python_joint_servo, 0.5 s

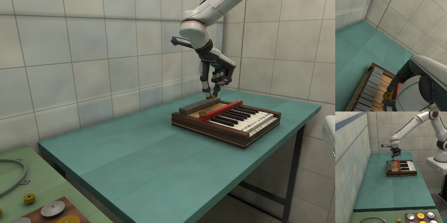R joints 3 26 99 -63 90 104, 565 -165 117, 0 -3 -100, -45 -89 3, 9, tips 22 44 177, 23 85 178, 9 64 89, -14 60 80, -31 59 73. Torso joints 486. Base. Camera 346 758 350, 39 -86 -31, -91 -41 -1
arm.servo_j([0.053, 0.450, 1.736, -1.096, 1.567, 1.811])
arm.gripper.move(0.009)
arm.move_thumb(0.022, 0.044, 0.177)
arm.move_index(0.023, 0.085, 0.178)
arm.move_middle(0.009, 0.064, 0.089)
arm.move_ring(-0.014, 0.060, 0.080)
arm.move_little(-0.031, 0.059, 0.073)
torso.move(0.486)
base.move(0.000, 0.000, 0.000)

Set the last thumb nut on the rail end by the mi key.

arm.servo_j([0.266, 0.416, 1.806, -1.064, 1.639, 1.896])
arm.gripper.move(0.000)
arm.move_thumb(0.023, 0.059, 0.172)
arm.move_index(0.025, 0.069, 0.173)
arm.move_ring(-0.014, 0.061, 0.079)
arm.move_little(-0.030, 0.059, 0.073)
